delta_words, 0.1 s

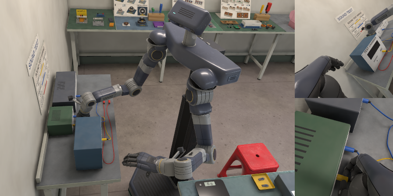R -339 1171 1139, -33 79 -51, -5 53 85, 1, tips 17 35 106, 19 57 109, 6 45 63, -10 43 56, -22 42 51. L 41 943 696, -39 90 19, 81 44 -39, 96, tips 15 12 123, 21 -106 124, 4 -106 125, -13 -107 122, -28 -104 102. Base. Camera 1198, 6 62 78, 100 -9 0

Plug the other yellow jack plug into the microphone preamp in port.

R right 2 down 1 away 1 tipaway 0 close 1t500499500i500500500m500500500r500500500l500500500 L right 0 B500500500
